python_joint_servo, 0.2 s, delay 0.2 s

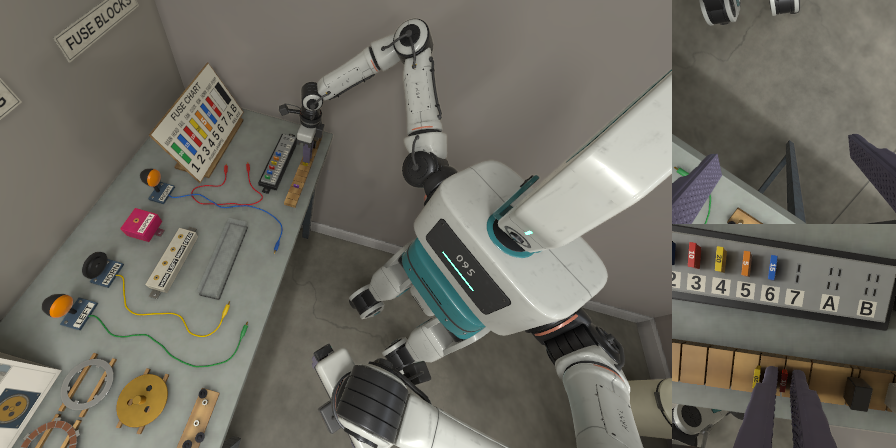R joints 34 128 -76 107 -64 51 19, 164 -617 31, 0 0 -100, -70 -71 0, 14. L joints 124 17 -105 76 -58 94 -124, 486 77 264, 0 0 -100, 0 100 0, 128. Torso joints 349. Base. Camera 557 29 881, -35 -37 -86, -85 51 13
right.servo_j([0.585, 2.235, -1.327, 1.871, -1.111, 0.884, 0.325])
right.gripper.move(0.014)
left.servo_j([2.166, 0.295, -1.834, 1.318, -1.006, 1.648, -2.172])
left.gripper.move(0.128)
torso.move(0.349)
base.move(0.000, 0.000, 0.000)

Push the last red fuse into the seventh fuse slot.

right.gripper.move(0.000)
